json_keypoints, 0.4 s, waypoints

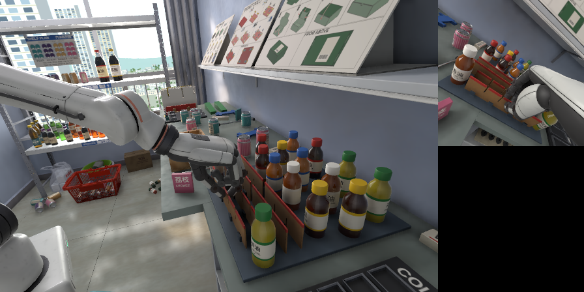R 565 -312 909, 20 -9 -98, 89 -40 22, 0, tips 21 55 176, 34 76 177, 9 75 178, -14 57 92, -30 56 83. Base. Camera 291 -667 1219, 55 74 -39, 78 -63 -8
{"arm": {"points": [540.8, -301.3, 1026.4, 556.1, -308.1, 907.1, 573.9, -316.1, 911.5], "thumb": [21.2, 55.5, 175.7], "index": [33.6, 75.5, 176.8], "middle": [8.8, 75.0, 177.6], "ring": [-14.0, 57.1, 91.9], "little": [-30.2, 55.8, 83.0]}, "base": [0.0, 0.0, 0.000]}

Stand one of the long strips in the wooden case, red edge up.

{"arm": {"points": [540.4, -301.2, 1029.7, 555.4, -308.0, 910.4, 573.6, -316.1, 914.9], "thumb": [24.3, 79.0, 166.8], "index": [31.3, 67.0, 173.5], "middle": [8.0, 64.0, 172.2], "ring": [-13.9, 57.6, 85.3], "little": [-29.1, 57.1, 78.1]}}
